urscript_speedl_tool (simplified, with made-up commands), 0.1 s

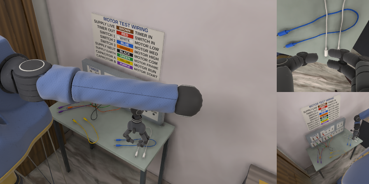R 20 1104 919, 0 99 -11, 95 -3 -31, 22, tips 0 -23 159, 15 22 160, -15 22 160. Camera 1178, 2 61 79, 100 -3 0

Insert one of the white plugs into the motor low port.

speedl(in_tool([0.000, 0.023, 0.127, 0.01, -0.02, -0.24]), a=5)
rq_move(217)
set_thumb([0.000, 0.000, 0.000])
set_index([0.000, 0.000, 0.000])
set_middle([0.000, 0.000, 0.000])
